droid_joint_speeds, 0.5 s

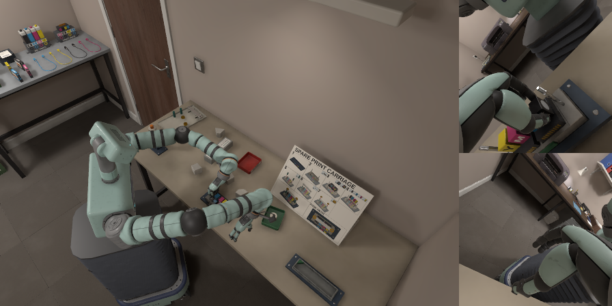R joints 119 50 -127 61 -98 140 -54, 521 -309 180, 0 1 -100, -95 -30 0, 63, tips 13 2 105, 18 77 106, 3 77 105. L joints 91 27 -79 62 -85 106 47, 472 -4 65, -4 -2 -100, 86 50 -5, 9, tips 13 -25 104, 13 -55 104, 6 -38 53. Torso joints 224. Base. Camera 329 -839 1314, 18 65 -74, 96 -28 -1

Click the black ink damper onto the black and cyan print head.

[0.01, 0.02, 0.01, 0.04, 0.00, -0.02, 0.03, 0.22, 0.000, 0.000, 0.000, 0.000, 0.000, 0.000, 0.000, 0.000, 0.000, 0.11, 0.08, 0.04, 0.13, 0.01, 0.04, 0.10, 0.84, -0.008, 0.069, 0.029, -0.010, -0.066, 0.029, 0.000, 0.000, 0.000, 0.001, 0.000, 0.000, 0.000]
